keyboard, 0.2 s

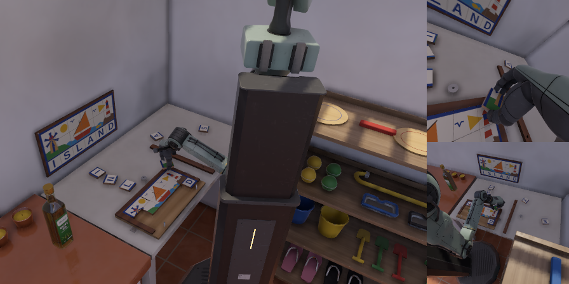R -138 1065 1273, 1 100 2, -37 -1 93, 51, tips 20 21 148, 31 91 150, 8 91 149, -14 52 68. Base. Camera 1145, 5 59 81, 100 -8 0

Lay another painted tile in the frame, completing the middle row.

> a14 s52 q6 x15
